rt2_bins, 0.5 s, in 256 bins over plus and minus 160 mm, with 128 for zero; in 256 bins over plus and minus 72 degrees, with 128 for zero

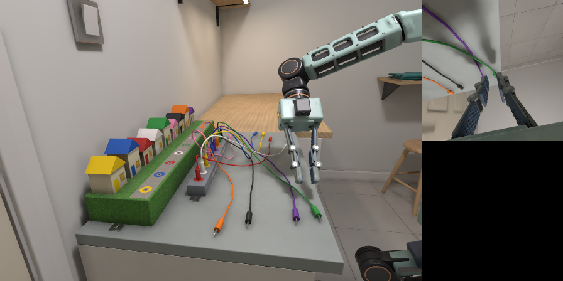R 470 136 55, -6 71 -70, -100 -8 0, 20. Base. Camera 559 659 303, 21 -93 -31, -98 -21 -5

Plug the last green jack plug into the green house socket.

0 122 169 107 128 128 136 222 128 128 128
